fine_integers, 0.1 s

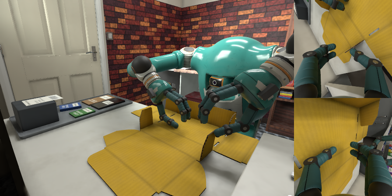R 580 59 34, 0 74 -67, -1 67 74, 34, tips 0 -25 145, 12 26 146, -12 26 147. L 632 188 86, 47 -51 -72, -48 53 -70, 35, tips 0 26 146, 12 -26 146, -12 -26 146. Base. Camera 967 332 252, -65 -70 -30, -73 68 -2
57957,5900,3404,-209,28705,12713,3365,0,-2502,14503,1151,2561,14645,-1152,2584,14701,63227,18792,8611,-9713,24999,-10135,3476,0,2623,14573,1152,-2562,14636,-1151,-2563,14636,0,0,0

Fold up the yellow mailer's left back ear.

57946,5869,2158,-170,28818,12673,5542,0,-4730,14788,1151,2511,14650,-1151,2611,14679,63344,16814,8715,-9697,24946,-10185,3667,0,2850,14628,1152,-2521,14709,-1151,-2521,14709,-3,4,0
